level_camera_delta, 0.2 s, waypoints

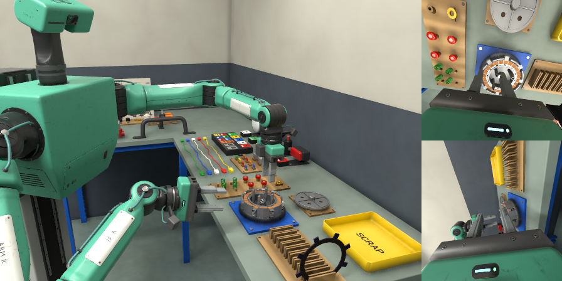R 24 438 775, 95 16 26, -16 99 -5, 40. L 194 463 978, 0 100 0, 27 0 -96, 38. Base. Camera 585, 0 33 95, 100 0 0

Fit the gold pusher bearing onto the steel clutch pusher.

R500499500500500500500 L521503545500500500500 B500500500
